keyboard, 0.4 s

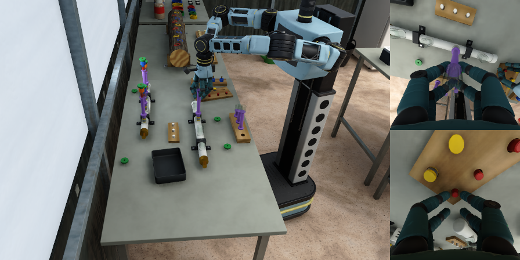R 45 872 1441, -10 97 -22, 90 0 -43, 17, tips 19 -16 131, 19 17 131, -19 17 131, -19 -17 131. L 52 709 1207, 0 100 -3, -33 3 94, 8, tips 19 11 128, 19 -13 130, -19 -5 127, -19 4 127. Base. Camera 904, 1 61 79, 100 -2 0

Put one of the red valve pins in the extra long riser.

R> x17 thumb 0 20 -9 index 0 -28 -15 middle 0 -27 -15 ring 0 27 -15 L> x8 thumb 0 3 2 index 0 -3 6 middle 0 -3 6 ring 0 3 6
